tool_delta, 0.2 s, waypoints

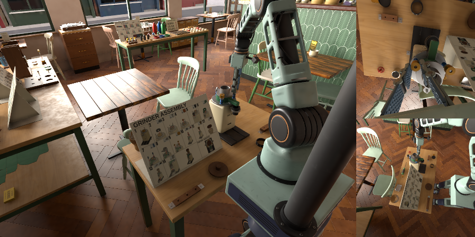R 289 471 965, -2 100 0, -52 0 -85, 25. Base. Camera 734, -2 57 82, 100 3 0

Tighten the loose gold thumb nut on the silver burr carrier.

R500500499500500489507 B500500500
